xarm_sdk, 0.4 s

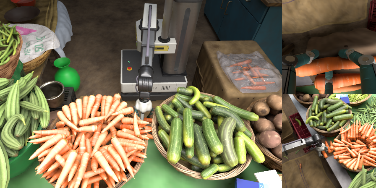R 139 769 17, 2 12 -99, -76 65 6, 49, tips 0 -33 146, 28 16 147, -28 16 147. Camera 217 1471 991, -6 -67 -74, -100 6 3
arm.set_servo_cartesian([139.2, 768.8, 17.1, 176.7, 5.9, -131.1])
arm.set_gripper_position(294)
arm.move_thumb(0.0, -32.7, 146.5)
arm.move_index(28.1, 16.0, 146.8)
arm.move_middle(-28.2, 16.1, 146.9)

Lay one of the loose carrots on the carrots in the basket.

arm.set_servo_cartesian([139.3, 768.8, 16.8, 176.7, 6.0, -131.2])
arm.set_gripper_position(272)
arm.move_thumb(0.0, -33.2, 146.4)
arm.move_index(29.1, 17.0, 146.8)
arm.move_middle(-21.2, 11.9, 148.9)
